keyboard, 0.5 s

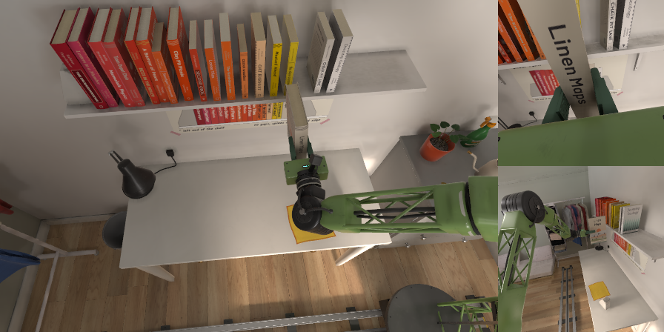R 134 656 475, -9 0 100, 99 -13 9, 33. Base. Camera 2093, -1 87 50, 100 2 0

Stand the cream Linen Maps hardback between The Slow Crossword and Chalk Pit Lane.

> d35 r105 w35 k1 j6 x10
